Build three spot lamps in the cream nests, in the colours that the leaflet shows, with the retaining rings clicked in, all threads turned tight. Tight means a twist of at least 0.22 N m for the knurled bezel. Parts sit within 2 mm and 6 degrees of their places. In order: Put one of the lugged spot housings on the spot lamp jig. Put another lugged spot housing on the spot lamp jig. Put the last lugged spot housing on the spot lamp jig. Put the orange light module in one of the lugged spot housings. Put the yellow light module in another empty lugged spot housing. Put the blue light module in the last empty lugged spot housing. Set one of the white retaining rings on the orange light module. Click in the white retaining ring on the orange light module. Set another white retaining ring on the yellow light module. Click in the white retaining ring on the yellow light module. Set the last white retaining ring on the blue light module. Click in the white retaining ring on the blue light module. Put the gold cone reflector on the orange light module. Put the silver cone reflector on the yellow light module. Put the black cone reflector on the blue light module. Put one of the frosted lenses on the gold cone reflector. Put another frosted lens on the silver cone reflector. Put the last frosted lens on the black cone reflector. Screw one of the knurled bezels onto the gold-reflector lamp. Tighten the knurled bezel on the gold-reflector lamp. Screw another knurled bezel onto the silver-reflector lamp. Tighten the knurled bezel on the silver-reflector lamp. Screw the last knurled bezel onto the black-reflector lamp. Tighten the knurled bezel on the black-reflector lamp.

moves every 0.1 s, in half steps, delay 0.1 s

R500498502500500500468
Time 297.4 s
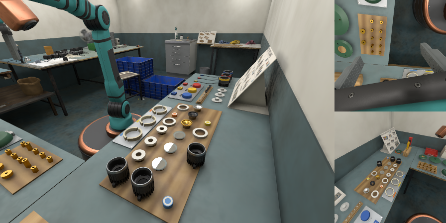C530 R374526374500600500514500599110

R513498496
R535498485
R566508470500502500500
R594522456
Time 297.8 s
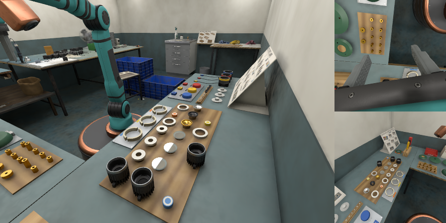C530 R378526372500600500514500599078

R614538445
R623550441500502500500
R625556439
R625560441498504498500
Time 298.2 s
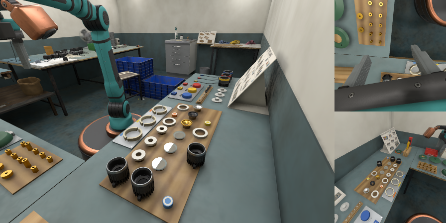C530 R396532364499600501516500599078

R625562441
R625564441
R625564441498502498500
R625566441
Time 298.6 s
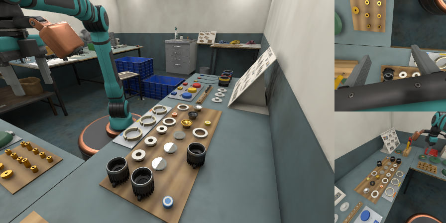C530 R415542355499600500517500599078

R623568443500502498500
R623570443500504498500
R621572442
R621574442
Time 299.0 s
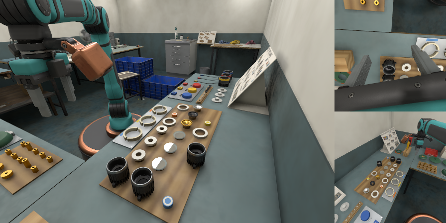C530 R434553346500600501519499598078

R618576444498502500500
R616580446498502500500
R612584447
R608586448498502498500
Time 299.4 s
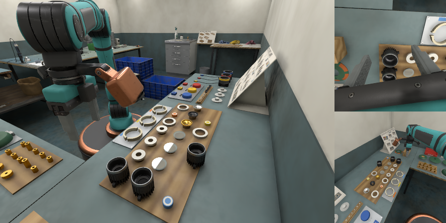C530 R452565337499600500520500598078

R590582458
R568572468500502498500
R539550482
R519528493
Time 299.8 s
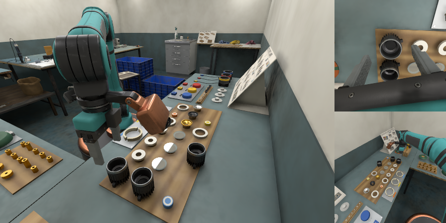C530 R464577331500600500521500598078

hold
R502502500
hold
hold
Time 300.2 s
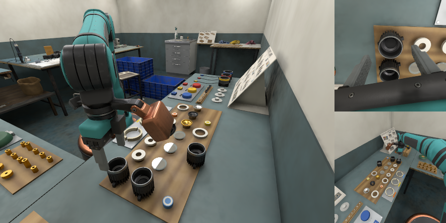C530 R465579331500600500521500598078

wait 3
R497496504
R497494506
hold
R497494504
hold
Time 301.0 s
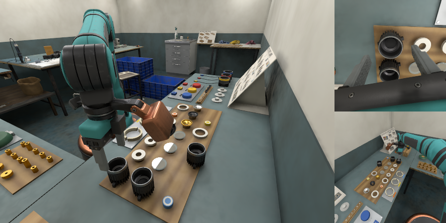C530 R465579331500600500521500598078

R498496502
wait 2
R500514502
R500532502
R500552502
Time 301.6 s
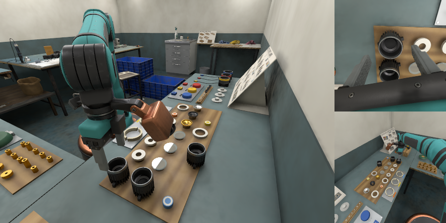C530 R465580331500600500521500598078

R500560502
R500558502
R499548504
R499532504
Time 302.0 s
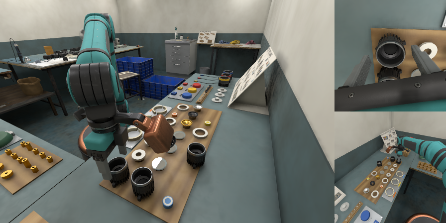C530 R465589331500600500521500598078

hold
hold
R500500502498500500472
hold
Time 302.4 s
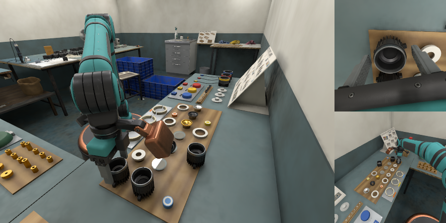C530 R465592331500600500521500598072

hold
R498498502500500500500
hold
R498498502500500500492
hold
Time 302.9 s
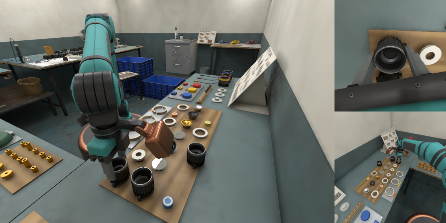C530 R465592331500600500521500598057

hold
R500470510500502500500
R504446525
R515424559500506500500
R523422595500508500500
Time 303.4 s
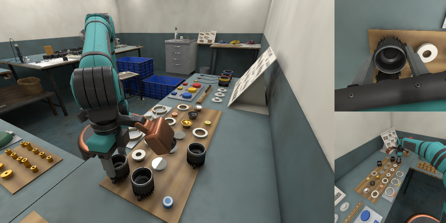C530 R466586334500600500522500598057

R532434627500512500500
R538448644500512500500
R538464652500512500500
R540474656500512500500
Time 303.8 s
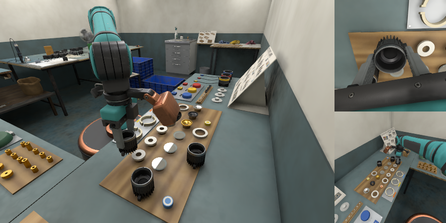C530 R471578353500600500528500596057

R539482658500512498500
R539488658500512498500
R539492658500512498500
R539498658502512500500
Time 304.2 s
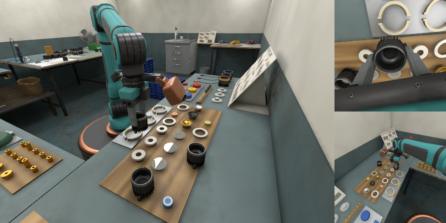C530 R477576377500600499534501594057

R541502659502512500500
R541506659502512500500
R539512658500512498500
R540516656500512498500
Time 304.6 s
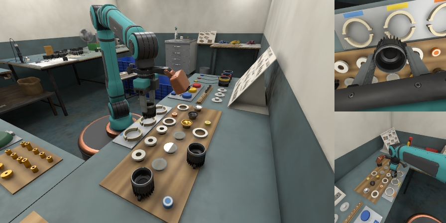C530 R483577400499600500540501592057

R538526654500510498500
R537534646502510498500
R530542618
R521542586
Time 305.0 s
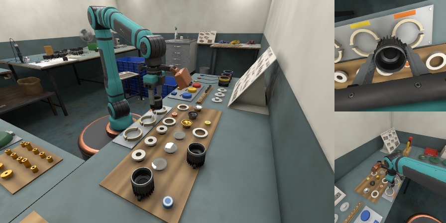C530 R489582422500600500545500590057

R512532551
hold
hold
hold
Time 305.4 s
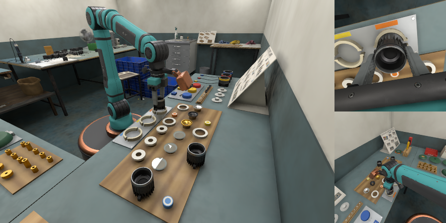C530 R491586428500600500545500589057

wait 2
R498500502
R497502504
R499506504
R500506502
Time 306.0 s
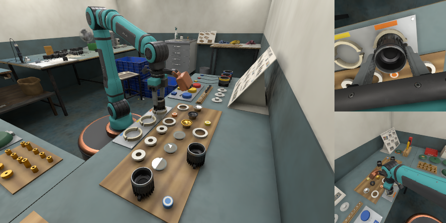C530 R491587429500600501545499589057

R500506502
R498504502
hold
R498500502
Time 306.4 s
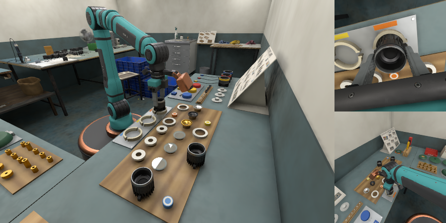C530 R491588429500600500545500589057

R500502502
R498506502
R498510502
R498512502
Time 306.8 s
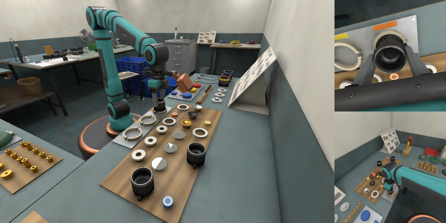C530 R491589429500600500545500589057

R498514502
R498512502
R498508502
hold
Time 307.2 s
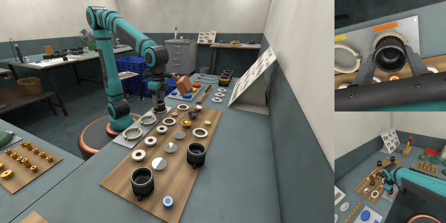C530 R491591429500600500545500589057

hold
R500500502500500500516
hold
R500500502
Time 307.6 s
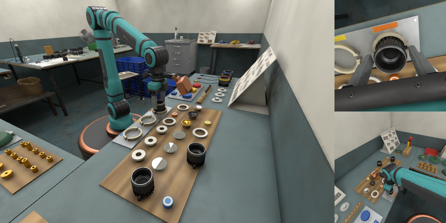C530 R491592429500600500545500589073

hold
R498494502
R498472502
R501444496
R510422473500498500500
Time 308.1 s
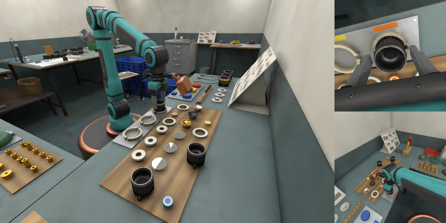C530 R491589429500600500545500589073

R521414443500496500500
R535424408500494500500
R543440383500492500506
R549458370500490500500
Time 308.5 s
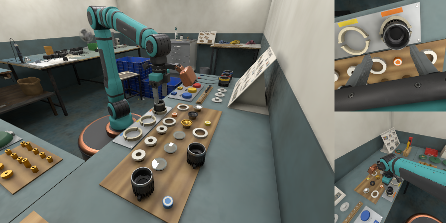C530 R495577418500600500543499590079

R551470362498490500500
R551480360498490500500
R551486360498490500500
R553490359498492500500
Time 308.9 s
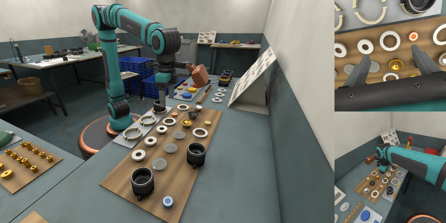C530 R503574397500600500538500592079

R553494359500492500500
R553500359500492500500
R551504360500490500500
R553510361498490500500
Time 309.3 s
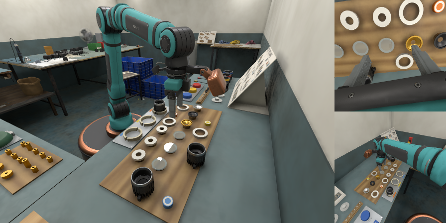C530 R511574375500600501534499594079

R553514363498490500500
R550524364498492500500
R547532372498492500500
R539540399
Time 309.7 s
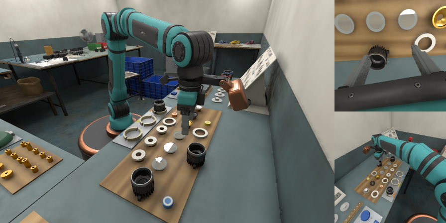C530 R520577354500600501530499596079

R526540429
R514528462
hold
R501504494
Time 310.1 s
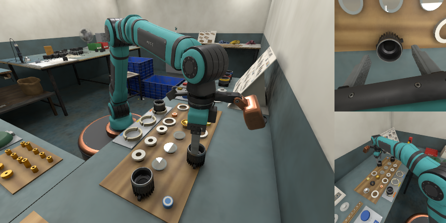C530 R523582345500600500528500596079

hold
hold
hold
hold
R499516504
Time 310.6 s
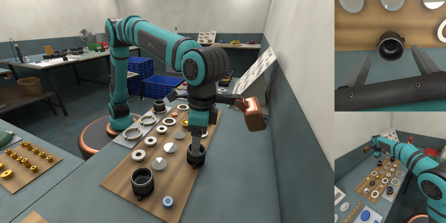C530 R523583345500600500528500596079

R499536504
R499550504
R498552502
R498536502
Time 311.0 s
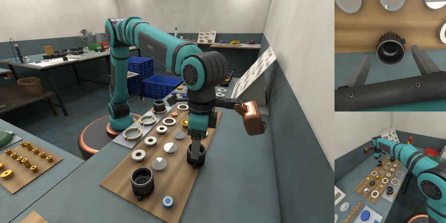C530 R523588345500600500528500596079

R498520502
hold
R499500504500500500471
hold
